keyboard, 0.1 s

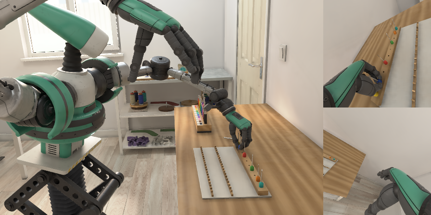R -1 88 507, 0 100 0, 97 0 -23, 96, tips 15 -12 123, 21 106 124, 4 106 125, -13 107 122, -28 104 102. L 290 485 1064, 4 100 -2, -69 4 73, 5, tips 15 -37 124, 23 -57 125, 6 -57 125, -10 -40 64, -22 -39 58. Base. Camera 522, -1 28 96, 100 5 0

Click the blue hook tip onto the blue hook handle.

L> r1 x5 middle 0 1 0 ring 0 0 -2
